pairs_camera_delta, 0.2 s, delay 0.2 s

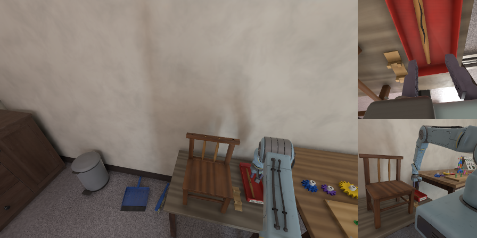R 479 370 911, 0 82 57, 98 11 -15, 40. Camera 1488, 0 -82 -57

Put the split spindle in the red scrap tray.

position x=-6 y=-27 z=-28 rotation rx=-0.2 ry=-0.1 rz=+0.0 grip=+1
